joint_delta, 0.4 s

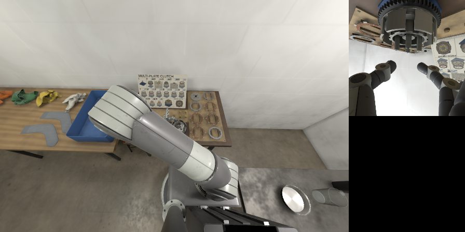R joints -73 44 -17 131 -82 60 62, 432 142 138, 61 -62 -50, 72 70 0, 44, tips 0 -35 176, 30 124 157, 0 33 178, -30 125 157. Torso joints 844. Camera 10 159 874, 55 1 -84, 3 -100 0

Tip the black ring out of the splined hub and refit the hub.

R502517504493499494514529t500485500i500500500m500515500r500500500
